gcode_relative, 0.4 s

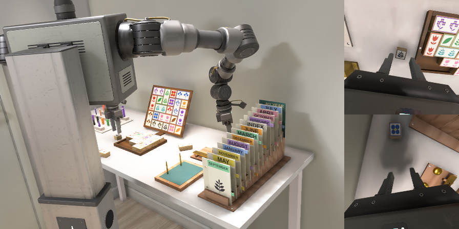R 434 -480 861, -3 -17 -98, -99 -10 4, 44. L 512 127 857, 0 0 -100, -59 -80 0, 44. Base. Camera -890 -581 1452, 91 25 -33, 23 -97 -11

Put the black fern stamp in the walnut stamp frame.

T1 G91 G1 X1.4 Y-80.9 Z2.6 A-0.8 B-1.8 C-9.0 S44.0
